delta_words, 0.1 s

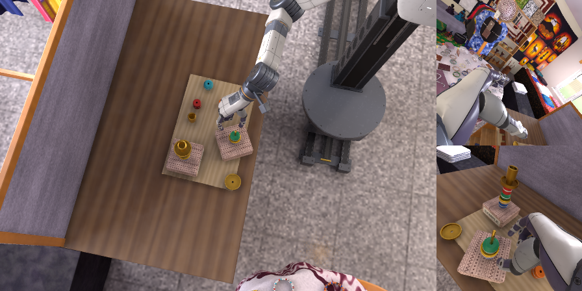R 65 1286 422, 5 94 -34, -99 -1 -17, 33, tips 16 14 124, 16 80 125, 6 44 69, -10 40 60, -21 39 54. L 621 857 243, -98 20 -6, -6 2 100, 96, tips 15 12 123, 21 -106 124, 4 -106 125, -13 -107 122, -28 -104 102. Camera 1409, 2 96 26, 100 -2 0

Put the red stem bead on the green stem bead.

R left 28 down 1 away 42 tipnear 3 cw 1 tipright 1 close 1t499500500i499499500m500500505r500499503l500500502 L away 1
